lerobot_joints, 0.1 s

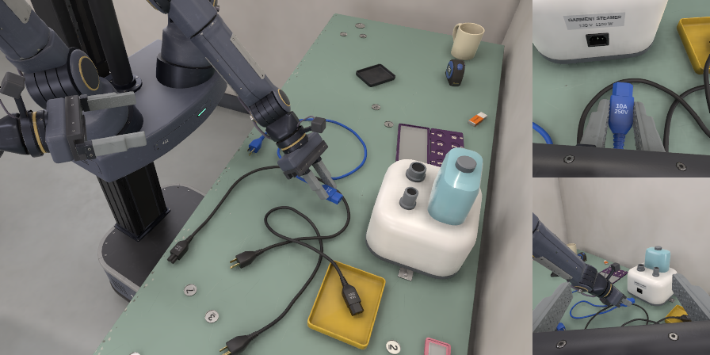R joints 52 -2 -1 127 66 89 36, 342 -264 354, 60 80 -7, 80 -59 8, 110. L joints -59 75 -49 104 164 15 57, 571 14 63, 70 -4 -71, -6 -100 0, 25. Torso joints 538. Camera 814 -590 782, -38 57 -73, 83 55 -1
{"right_j1.pos": 52.4, "right_j2.pos": -1.7, "right_j3.pos": -0.8, "right_j4.pos": 126.7, "right_j5.pos": 66.0, "right_j6.pos": 89.3, "right_j7.pos": 35.7, "right_grip.pos": 100, "left_j1.pos": -59.3, "left_j2.pos": 75.4, "left_j3.pos": -49.4, "left_j4.pos": 104.1, "left_j5.pos": 163.9, "left_j6.pos": 15.1, "left_j7.pos": 57.4, "left_grip.pos": 22, "t1.pos": 537.9}

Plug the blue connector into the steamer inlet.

{"right_j1.pos": 52.3, "right_j2.pos": -1.7, "right_j3.pos": -0.8, "right_j4.pos": 126.7, "right_j5.pos": 66.0, "right_j6.pos": 89.3, "right_j7.pos": 35.6, "right_grip.pos": 100, "left_j1.pos": -59.5, "left_j2.pos": 78.5, "left_j3.pos": -51.5, "left_j4.pos": 98.7, "left_j5.pos": 165.3, "left_j6.pos": 6.9, "left_j7.pos": 64.7, "left_grip.pos": 0, "t1.pos": 538.0}
